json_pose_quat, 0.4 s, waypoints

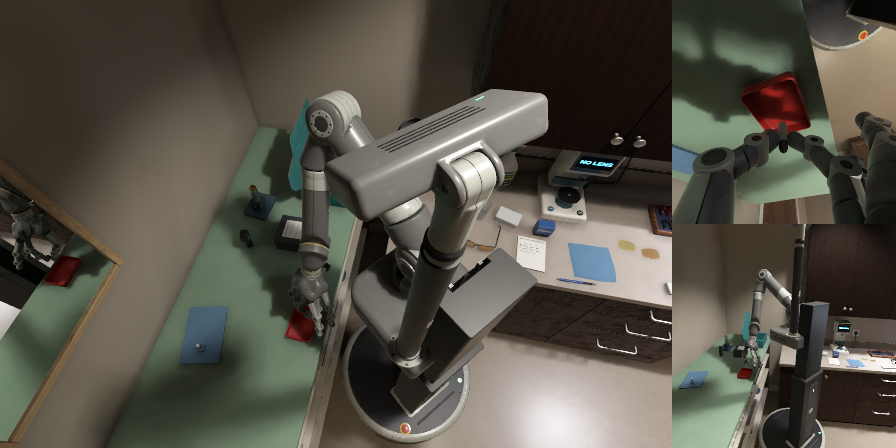R 273 276 949, -17 39 -91, -96 -25 7, 6, tips 0 -17 175, 30 94 177, 0 13 177, -30 95 176. Base. Camera -179 373 2153, 46 -27 -85, -59 -80 -7
{"arm": {"position": [0.273, 0.276, 0.949], "rotation": [0.104, -0.769, 0.601, 0.190], "gripper": 0.006, "thumb": [0.000, -0.017, 0.175], "index": [0.030, 0.094, 0.177], "middle": [0.000, 0.013, 0.177], "ring": [-0.030, 0.095, 0.176]}, "base": [0.000, 0.000, 0.000]}

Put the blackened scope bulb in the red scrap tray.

{"arm": {"position": [0.270, 0.275, 0.937], "rotation": [0.104, -0.773, 0.596, 0.192], "gripper": 0.000, "thumb": [0.000, -0.008, 0.172], "middle": [0.000, -0.003, 0.170]}}
